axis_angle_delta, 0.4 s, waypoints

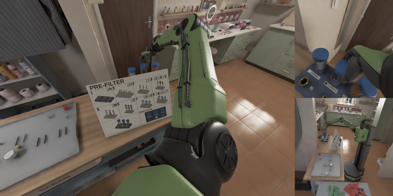R 580 -562 159, 6 21 -97, 96 -27 0, 50, tips 14 14 124, 24 79 126, 7 80 125, -10 43 56. Base. Head -49 48. Camera 102 -59 563, 44 -50 -75, -75 -66 0

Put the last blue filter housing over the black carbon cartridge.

position: -0.1 -0.1 -0.1; rotation: 0.60 -0.23 -0.77 15.3; gripper: 3.5; thumb: 0.3 2.7 -0.5; index: -0.1 -1.4 -0.2; middle: 0.0 -1.2 -0.2; ring: 0.0 0.0 0.0
base: 0.0 0.0 0.0
head: 0.1 0.0
